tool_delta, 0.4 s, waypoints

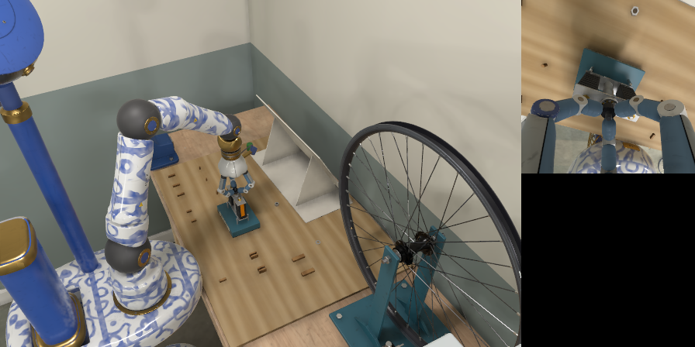R -124 996 1051, 0 100 -1, 27 -1 -96, 17, tips 0 -16 132, 14 9 132, -13 9 133. Base. Camera 1140, -3 66 75, 100 4 0

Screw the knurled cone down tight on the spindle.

R500500501500500398506t500497500i502502500m496502500 B500500500
